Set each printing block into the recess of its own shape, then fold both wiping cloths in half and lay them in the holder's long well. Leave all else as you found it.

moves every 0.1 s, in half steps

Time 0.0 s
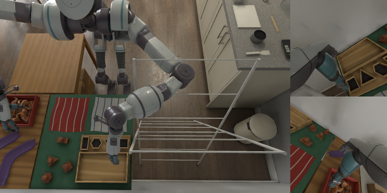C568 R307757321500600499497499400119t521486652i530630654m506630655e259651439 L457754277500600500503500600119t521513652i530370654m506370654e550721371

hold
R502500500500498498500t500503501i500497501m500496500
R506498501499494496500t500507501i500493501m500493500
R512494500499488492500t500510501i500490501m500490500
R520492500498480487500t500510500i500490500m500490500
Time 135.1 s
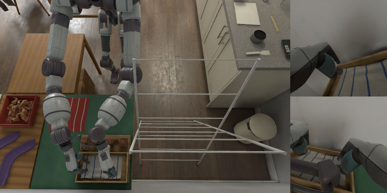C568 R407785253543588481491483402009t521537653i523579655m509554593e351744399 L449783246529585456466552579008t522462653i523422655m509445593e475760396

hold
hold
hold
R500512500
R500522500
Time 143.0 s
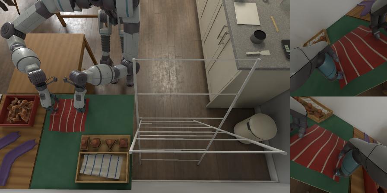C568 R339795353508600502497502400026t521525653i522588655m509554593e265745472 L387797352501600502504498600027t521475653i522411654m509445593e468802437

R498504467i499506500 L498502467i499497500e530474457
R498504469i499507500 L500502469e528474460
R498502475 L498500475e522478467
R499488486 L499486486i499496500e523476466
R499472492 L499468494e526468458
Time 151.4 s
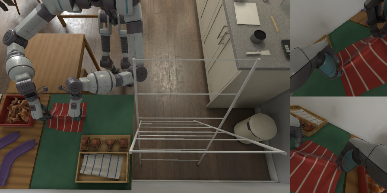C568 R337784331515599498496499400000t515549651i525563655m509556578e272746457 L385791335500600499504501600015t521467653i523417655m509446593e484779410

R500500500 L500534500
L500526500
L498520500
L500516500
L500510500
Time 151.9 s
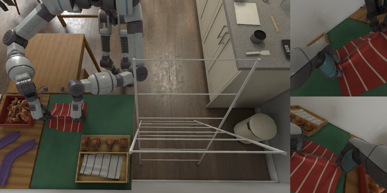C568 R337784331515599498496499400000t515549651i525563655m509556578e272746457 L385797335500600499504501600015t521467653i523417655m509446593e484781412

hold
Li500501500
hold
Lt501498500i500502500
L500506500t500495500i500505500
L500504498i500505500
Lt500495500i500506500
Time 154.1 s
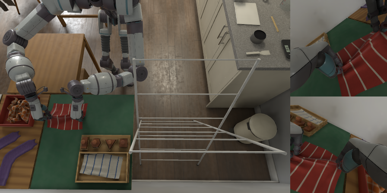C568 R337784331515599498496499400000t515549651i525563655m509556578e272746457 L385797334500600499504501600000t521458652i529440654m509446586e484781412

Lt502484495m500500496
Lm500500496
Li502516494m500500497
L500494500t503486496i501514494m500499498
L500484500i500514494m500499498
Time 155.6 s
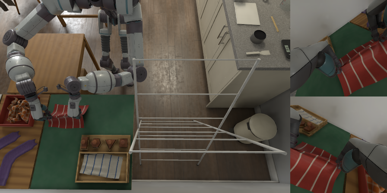C568 R337784331515599498496499400000t514549651i525563655m509556578e272746457 L385786334500600499504501600000t518457652i526439654m509444578e483777408

Le455544536
Le440554548
Le436550549
Le434544551
L500502500e432540551
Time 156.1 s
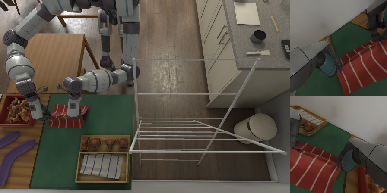C568 R337784331515599498496499400000t514549651i525563655m509556578e272746457 L385785334499600500504500600000t518456652i525438654m509444578e469788419

L502502498e429536552
Le425532553
Le423526553
Le424520551
L500502500e444512537
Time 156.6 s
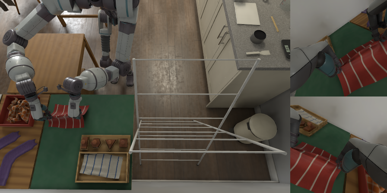C568 R337784331515599498496499400000t514549651i525563655m509556578e272746457 L385786334499600500504500600000t518456652i525438654m509444578e450796432

Le474504518
hold
hold
hold
hold
hold
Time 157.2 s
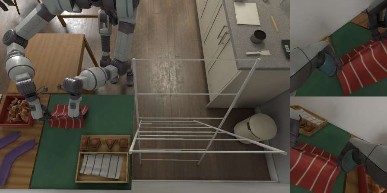C568 R337784331515599498496499400000t514549651i525563655m509556578e272746457 L385786334500600499504501600000t518456652i525438654m509444578e447796434

hold
R502494500498500500500 L502494500496498499500e511500494
R506488499496500499500 L504486499492496499500e525498488
R510474500491502496500 L511474498484492497500e542496479
R514464499485502495500 L515464495476490496500e556494474
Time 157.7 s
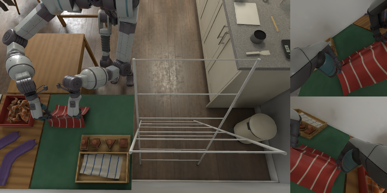C568 R338780330516598494496494400000t514549651i525563655m509556578e272746458 L386782333502600491500509600000t518456652i525438654m509444578e451796432

R517454497479500492500 L519454495471486493500e570488462
R521448498477500492500 L520448493467484492500e575480455
R521446498477502492500 L521446494467484494500e559482466
R525446496477502492500 L522450492467484494500e535490484
R525446494477500492500 L522448492465484494500e522494492
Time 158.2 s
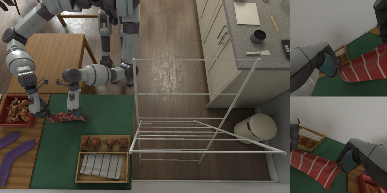C568 R344767329523594474494475403000t514548651i525563654m509556578e270746462 L392769330511592463488538592000t518456652i525438654m509444578e466792424

R528448493477500492500 L526448489465484492500e522494490
R543448486477500490500 L540446481467482492500e527492487
R561446477478500488500 L558448472469480492500e534488482
R579450466482500489500 L578454461475480491500e544484482
R591460458486500489500 L590462455483482493500e550484483
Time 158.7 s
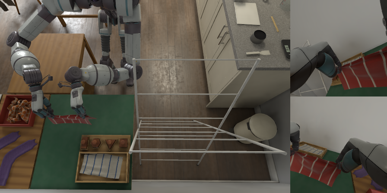C568 R359753323531586459491459409000t514548652i525563654m509556578e274752458 L407755323524579443478561576000t518456652i525438654m509444578e474790420

R598464453490500490500 L596466453489484494500e550482483
R600472453492498490500 L598470453491484494500e552484483
R600472453492498490500 L598470451491484494500e552482483
R598472451492498490500 L596470451493486495500e550480485
R596474444492500490500 L596472444493486495500e541480487
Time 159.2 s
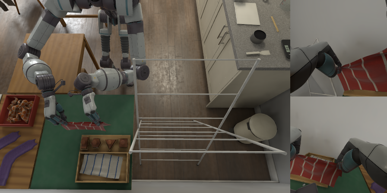C568 R384745310539579453489454412000t514548652i525563654m509556578e292760439 L432747310536573442472568568000t518456652i525438654m509444578e487785416

R589476435494500491500 L589476437493488495500e526486491
R577486423495500493500 L578486421495490495500
R563494410 L562494408496494497500
R548508403498500498500e572486438 L549504401
R536522405e563484446 L536520405500500500500
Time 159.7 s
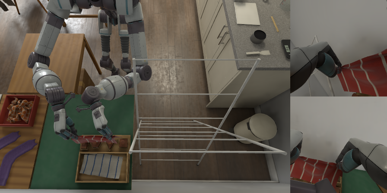C568 R402743288543577452487453413000t514548652i525562654m509556578e313760422 L450745288541571443469570564000t518456652i525438654m509444578e491779411

R521548418502500498500e551494465 L525546421502502502500
R512576437504500499500e544508480 L512574437504502503500
R505594448506502499500e538516491 L507594448506502503500
R503604452506502499500e538518493 L503602450508502503500
R502606447506500499500e541512487 L502604445507502505500e493494493
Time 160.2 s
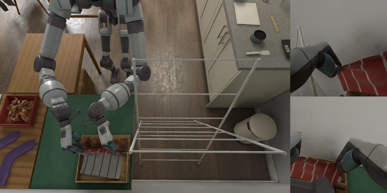C568 R405764273543579456487457411000t514548652i525563654m509556578e324760416 L453766273540575446467566568000t517456652i525438654m509444578e489778410

R499600437506500499500e546502480 L499598437e489482484
R495588426e556488470 L497586426504500503500e474474475
R494576420e564476463 L492574419e455466469
R492558421e564468459 L494556422e451460467
R495544428e564460459 L493544428e453458467
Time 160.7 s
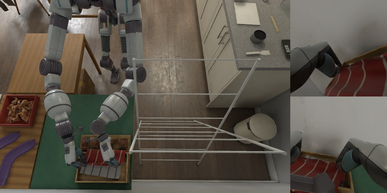C568 R405782254544579458487460409000t514548652i525563654m509556578e339756407 L453784254539576448466564569000t517456652i525438654m509444578e481770403

R496534434 L496534434e454452465
R495530438 L493528438
R493522450 L495518450
R494514464 L494514466
R493508480 L495508485
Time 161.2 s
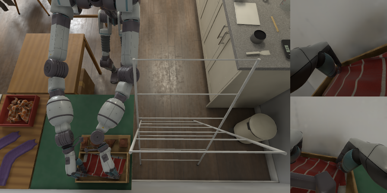C568 R405788241544579458487459410000t514548652i525563654m509556578e355744398 L453790241539576448467564569000t517456652i525438654m509444578e470758395

L497502495
R496502499
hold
Rt508509498i502488496
R499500496t507505499i501494498m500499503
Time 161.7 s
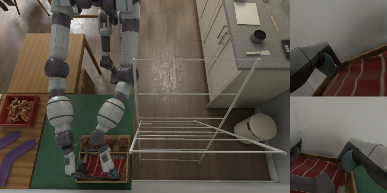C568 R404788241544579457486459410000t514547652i525562654m509556578e357743398 L452790241539576448467564569000t517456652i525438654m509444578e469757395

R499496494t507499501i499505500m500499507
R498486498t507495501i498513501m500497511
R494478501t508495501i498516501m500499511
R489468504i498513500
R490464508502498502500t500498500i499505500
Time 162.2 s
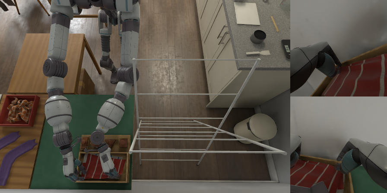C568 R403783241543579457486459410004t522541653i523577655m509554592e355742397 L452790241539576448467564569000t517456652i525438654m509444578e469757395

R492476511504494509500
R498490512506490513500
R502498513509486520500i500499500
R499502514509482526500
R499502514511480528500
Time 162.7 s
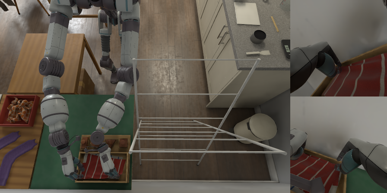C568 R402782244533588467503464407004t521541653i524576655m509554593e351739397 L452790241539576448467564569000t517456652i525438654m509444578e469757395

R499504516513480529500
R501504516513482529500
R501504516511482528500
R501504516511480528500
R499506516513480529500
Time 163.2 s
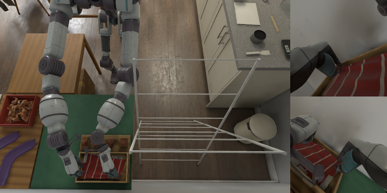C568 R401784249514597480526477406004t521541653i524576655m509554593e356732394 L452790241539576448467564569000t517456652i525438654m509444578e469757395

R501502514511482526500
R501502514510486524500
R500502510507490518500
R501502506504492511500
R500502502503496507500
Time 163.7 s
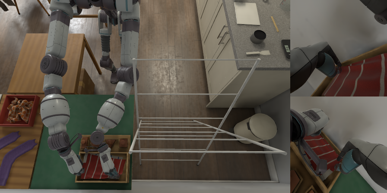C568 R401784252500599487539488409004t521541653i524576655m509554593e362726392 L452790241539576448467564569000t517456652i525438654m509444578e469757395

L500500500
R500500500
hold
hold
R498508500
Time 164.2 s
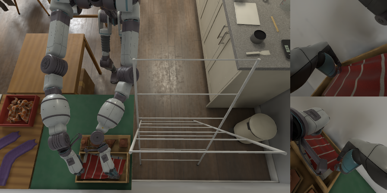C568 R401784252499599487539489409004t521541653i524576655m509554593e363726392 L452790241539576448467564569000t517456652i525438654m509444578e469757395

R500518500
R500526500
R502526500
R502522500
R502518500
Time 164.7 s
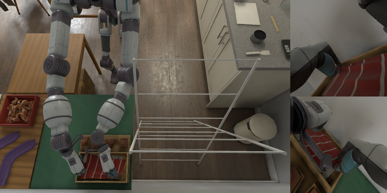C568 R401790252499599488539489409004t521541653i524576655m509554593e366727392 L452790241539576448467564569000t517456652i525438654m509444578e469757395

R500510500
hold
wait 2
R498506500
R500508500
R500508500
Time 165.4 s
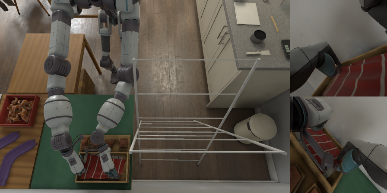C568 R401791252499599487539489408003t521541653i524576655m509554593e367727392 L452790241539576448467564569000t517456652i525438654m509444578e469757395

Rt500499501
hold
hold
R500508498500508498500t501497501i500501500
R498506498501514496500t501493501i500504500
R498506500503516496500t501488500i499508499
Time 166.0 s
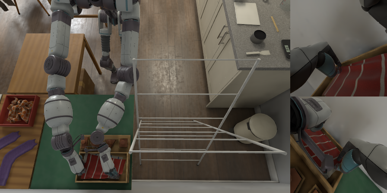C568 R401791252500599488534489407004t521541653i524577655m509554593e366728392 L452790241539576448467564569000t517456652i525438654m509444578e469757395

R498506500502516498500t501483500i499510500
R500504500502514498500t501479500i499511500
R500506500500512498500t501477499i499511500e492498501
R498506500501510496500t501477499i499511500
R498506500503510496500t501481499
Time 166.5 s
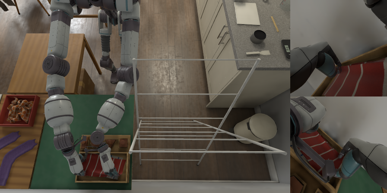C568 R401791252501599490523490403037t522516652i522594655m509554593e365727392 L452790241539576448467564569000t518456652i525438654m509444578e469757395

R498508502503510496500
R500506500500508498500t499494500i500497499
R498506500500506498500t499514501i501486498m500500498
R500506500501506496500t500528499i503475495m500499496
R498506500501506496500t502538495i505470492
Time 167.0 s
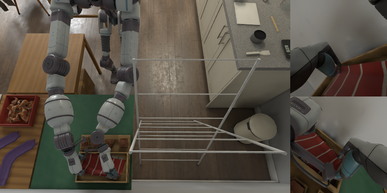C568 R400791253503600492516492402028t522520653i523582653m509554591e365727392 L452790241539576448467564569000t517456652i525438654m509444578e469757395

R498506500501506496500t502526496i503481495m500500496
R500502498500506498500t500510498i500494500m500500496
R500500500500506498500t499497502i499504504m500500496
R500500500500504498500t499494503i499506504m500500496
R498500502503504496500t499494502i499504503m500500496
